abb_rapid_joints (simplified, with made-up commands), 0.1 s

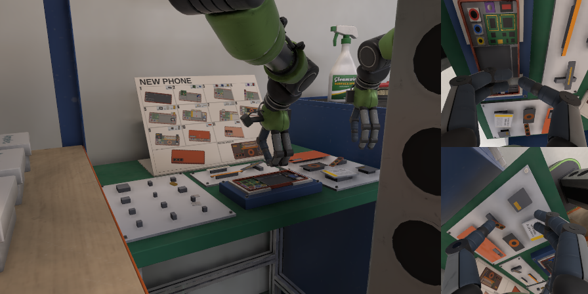R joints 13 -32 109 -17 -40 -153, 298 -292 87, 0 0 -100, -87 50 0, 65, tips 0 -42 146, 12 40 147, -12 40 147. L joints -55 -13 89 -40 -52 -115, 324 -17 52, 6 0 -100, 99 -13 6, 11, tips 0 14 129, 12 -12 130, -12 -15 131. Torso joints 824. Base. Camera -282 428 271, 87 -44 -23, -46 -89 -2
T_ROB_R: MoveAbsJ [12.7,-31.9,109.3,-17.4,-39.8,-153.1], v10, fine, tool0;
T_ROB_R: g_MoveTo 64.9;
T_ROB_R: Set_thumb [0.0,-41.8,145.5];
T_ROB_R: Set_index [11.5,40.3,146.7];
T_ROB_R: Set_middle [-11.5,40.2,146.7];
T_ROB_L: MoveAbsJ [-54.9,-12.6,89.4,-40.1,-52.0,-114.5], v10, fine, tool0;
T_ROB_L: g_MoveTo 10.6;
T_ROB_L: Set_thumb [0.0,14.2,129.0];
T_ROB_L: Set_index [11.5,-11.8,129.9];
T_ROB_L: Set_middle [-11.5,-15.2,130.8];
Set_torso [824.2];
Set_base [0.0,0.0,0.0];

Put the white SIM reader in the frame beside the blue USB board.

T_ROB_R: g_MoveTo 65.3;
T_ROB_R: Set_thumb [0.0,-42.1,145.6];
T_ROB_R: Set_index [11.5,40.1,146.7];
T_ROB_R: Set_middle [-11.5,40.4,146.4];
T_ROB_L: MoveAbsJ [-58.0,-8.6,84.0,-41.2,-52.1,-111.3], v300, fine, tool0;
T_ROB_L: g_MoveTo 7.2;
T_ROB_L: Set_thumb [0.0,13.0,128.4];
T_ROB_L: Set_index [11.5,-12.2,130.6];
T_ROB_L: Set_middle [-11.5,-12.5,129.6];
Set_base [0.0,-0.1,0.0];
